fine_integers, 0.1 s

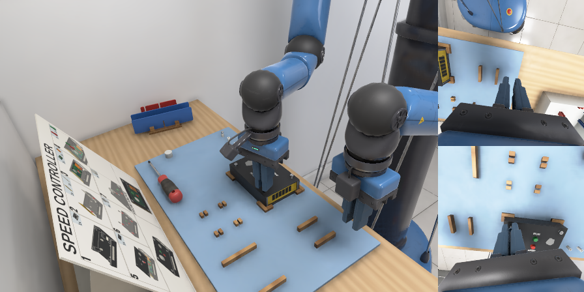R 446 17 72, 0 0 -100, 30 -95 0, 8. L 391 213 95, 0 0 -100, 1 100 0, 12. Camera 774 460 566, -37 -73 -57, -85 52 -10
44571,1669,7233,31030,4803,1,764,39127,21311,9527,-99,-31413,-32,1193

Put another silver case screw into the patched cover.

44533,1675,6830,31029,4805,0,20,39123,21307,9527,-99,-31413,-33,1193
